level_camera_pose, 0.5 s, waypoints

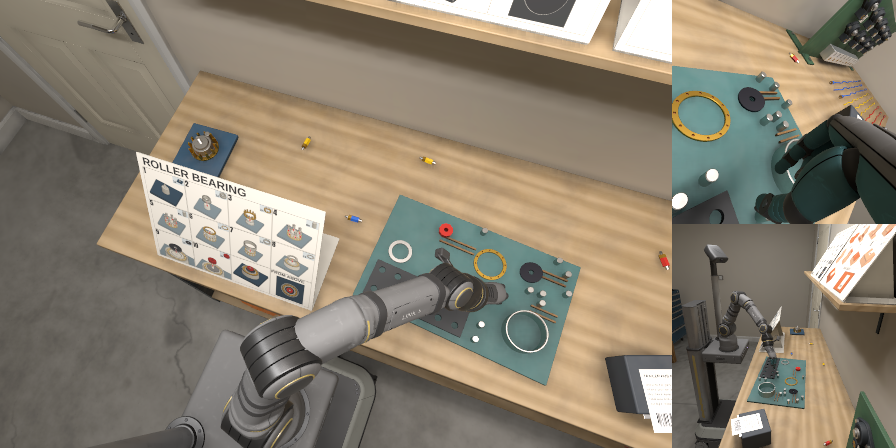R 259 891 174, 0 100 0, 100 0 3, 14, tips 13 21 104, 13 58 105, 5 37 62. Base. Camera 1871, -5 93 36, 100 5 0
R565723293500600500600500503014t500500500i500500500m500500500 B500500500

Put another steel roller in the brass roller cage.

R569730281500600500600500502013m500499499
